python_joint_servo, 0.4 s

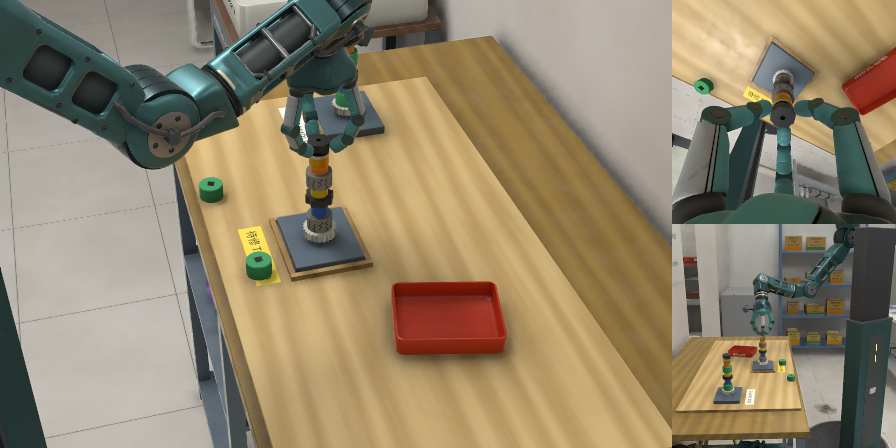R joints -82 36 72 37 -91 117, 89 517 193, 0 0 -100, 87 -49 1, 30, tips 0 -25 151, 20 11 152, -20 11 151. Torso joints 817. Base. Camera 878 -333 962, -52 59 -62, 75 67 0
arm.servo_j([-1.428, 0.630, 1.258, 0.639, -1.594, 2.050])
arm.gripper.move(0.030)
arm.move_thumb(0.000, -0.025, 0.151)
arm.move_index(0.020, 0.011, 0.152)
arm.move_middle(-0.020, 0.011, 0.151)
torso.move(0.817)
base.move(0.000, 0.000, 0.000)

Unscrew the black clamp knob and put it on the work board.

arm.servo_j([-1.513, 0.506, 1.482, 0.197, -1.315, 2.865])
arm.gripper.move(0.024)
arm.move_thumb(0.000, -0.023, 0.150)
arm.move_index(0.015, 0.008, 0.150)
arm.move_middle(-0.015, 0.008, 0.150)
